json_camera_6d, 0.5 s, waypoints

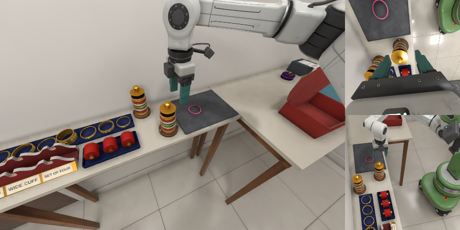R 21 -76 454, 0 69 72, 43 65 -62, 66. Base. Camera 1380, 0 -70 -72
{"arm": {"position": [0.021, -0.076, 0.454], "rotation": [0.903, -0.310, 0.297, 0.429, 0.654, -0.623], "gripper": 0.066}, "base": [0.000, 0.000, 0.000]}

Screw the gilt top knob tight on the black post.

{"arm": {"position": [0.071, -0.080, 0.446], "rotation": [0.903, -0.314, 0.294, 0.430, 0.649, -0.627], "gripper": 0.070}, "base": [0.000, 0.000, 0.000]}
